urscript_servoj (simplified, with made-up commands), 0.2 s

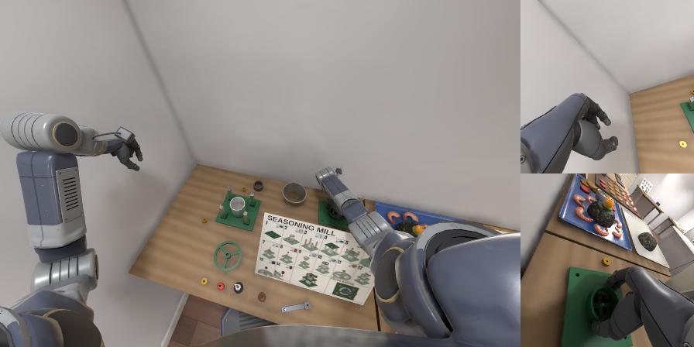R joints 39 40 -58 36 12 -93 140, 420 -441 31, 0 0 -100, -77 -64 0, 58, tips 15 10 125, 24 83 125, 7 83 125, -10 40 62, -21 40 56. L joints 46 53 -37 103 36 -102 10, 525 299 421, 1 2 -100, -100 2 -1, 12, tips 15 -28 124, 15 -66 126, 6 -43 74, -10 -40 66, -21 -39 60. Torso joints 826. Base. Camera 111 -15 820, 61 -10 -79, -17 -99 0
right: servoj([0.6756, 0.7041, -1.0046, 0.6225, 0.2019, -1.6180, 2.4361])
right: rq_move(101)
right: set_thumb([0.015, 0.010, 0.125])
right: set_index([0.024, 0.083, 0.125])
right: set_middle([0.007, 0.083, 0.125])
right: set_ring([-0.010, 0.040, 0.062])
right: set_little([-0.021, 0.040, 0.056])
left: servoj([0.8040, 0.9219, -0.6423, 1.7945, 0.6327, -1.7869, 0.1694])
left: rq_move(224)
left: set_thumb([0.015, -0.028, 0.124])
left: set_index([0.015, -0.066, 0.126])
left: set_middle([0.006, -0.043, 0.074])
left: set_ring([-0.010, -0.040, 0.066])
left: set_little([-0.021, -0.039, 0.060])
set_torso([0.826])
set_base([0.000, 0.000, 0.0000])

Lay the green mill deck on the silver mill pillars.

right: servoj([0.7747, 0.6700, -1.0963, 0.8569, 0.1637, -1.7284, 2.3708])
right: rq_move(141)
right: set_thumb([0.016, 0.040, 0.119])
right: set_index([0.023, 0.068, 0.124])
right: set_middle([0.006, 0.068, 0.122])
right: set_ring([-0.010, 0.040, 0.060])
right: set_little([-0.021, 0.039, 0.054])
left: servoj([0.8091, 0.9179, -0.6411, 1.8003, 0.6341, -1.7875, 0.1668])
left: rq_move(225)
left: set_index([0.015, -0.065, 0.125])
left: set_middle([0.006, -0.044, 0.074])
